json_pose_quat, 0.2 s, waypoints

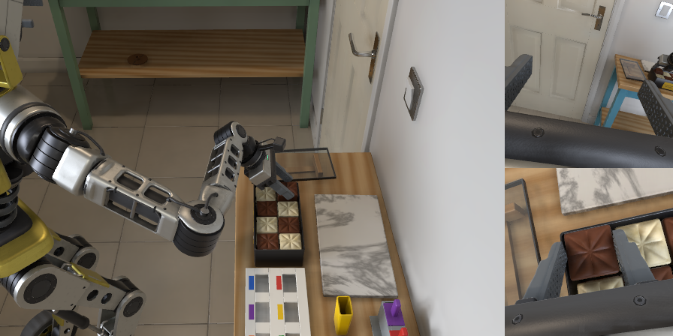R 487 -435 881, 45 -48 -75, -73 -69 0, 49. L 321 337 1141, 74 -67 -7, -67 -74 -1, 110. Base. Camera -260 -1007 1811, 54 50 -68, 68 -73 0
{"right": {"position": [0.487, -0.435, 0.881], "rotation": [0.138, 0.859, -0.371, 0.324], "gripper": 0.049}, "left": {"position": [0.321, 0.337, 1.141], "rotation": [0.242, 0.680, -0.269, 0.638], "gripper": 0.110}, "base": [0.000, 0.000, 0.000]}

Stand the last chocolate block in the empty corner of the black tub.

{"right": {"gripper": 0.046}}
